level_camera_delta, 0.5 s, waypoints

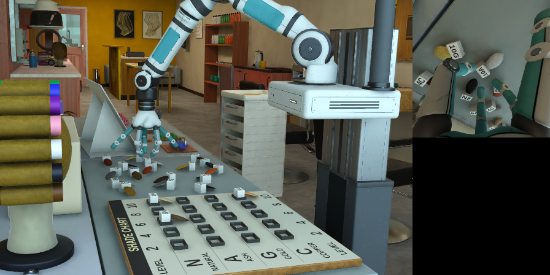R -204 381 1766, 0 100 0, 25 0 -97, 46, tips 0 -31 147, 112 -37 129, 18 25 146, -19 25 146, -113 -37 129. Base. Camera 433, 0 18 98, 100 -2 0

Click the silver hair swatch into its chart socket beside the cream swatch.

R502518502500500500490t500507500i500500500m497495500r504495500l500500500 B499500500
